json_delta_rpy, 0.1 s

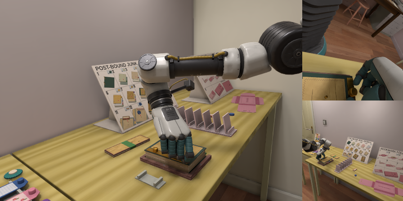R 483 -338 813, 0 0 -100, -26 96 0, 13, tips 18 27 106, 17 67 107, 6 43 74, -10 40 66, -22 39 60. Base. Camera 587 124 1092, -9 -96 -25, -99 10 -5

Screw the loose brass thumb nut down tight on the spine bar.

{"arm": {"position": {"x": 0.9, "y": 0.5, "z": -0.1}, "grip": 0.07, "thumb": {"thumb_x": 0.0, "thumb_y": 2.5, "thumb_z": 0.0}, "index": {"index_x": 0.0, "index_y": -1.9, "index_z": 0.0}}}
